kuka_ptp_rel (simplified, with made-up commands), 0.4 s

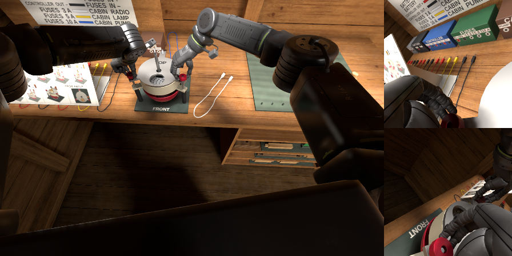R joints 82 18 -92 51 122 -65 -69, 614 -47 987, 0 1 -100, -3 100 1, 23, tips 12 21 105, 20 59 106, 5 56 105, -8 34 55, -18 32 50. L joints 97 17 -119 71 67 -74 107, 654 152 987, 0 0 -100, -71 -70 0, 26, tips 13 -18 104, 20 -56 105, 6 -56 105, -8 -34 55, -18 -33 50. Torso joints 791. Base. Camera 124 -9 1444, 49 -7 -87, -15 -99 0

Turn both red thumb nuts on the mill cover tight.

R: PTP_REL {A1 11.21, A2 6.33, A3 -18.92, A4 23.87, A5 -26.58, A6 26.96, A7 67.99}
R: GRIP(5.5)
R: SET_thumb({thumb_x 2.1, thumb_y 11.8, thumb_z -4.0})
R: SET_index({index_x -1.8, index_y -11.5, index_z -1.5})
R: SET_middle({middle_x -0.5, middle_y -6.5, middle_z -2.8})
R: SET_ring({ring_x 0.0, ring_y -0.3, ring_z -1.9})
R: SET_little({little_x 0.9, little_y 0.5, little_z -1.0})
L: PTP_REL {A1 2.02, A2 10.76, A3 -1.60, A4 7.96, A5 -0.82, A6 26.55, A7 -36.15}
L: GRIP(21.8)
L: SET_thumb({thumb_x 0.3, thumb_y -3.4, thumb_z -0.4})
L: SET_index({index_x 0.1, index_y 1.6, index_z 0.0})
L: SET_middle({middle_x -0.3, middle_y 0.7, middle_z -1.0})
SET_torso({t1 -1.1})
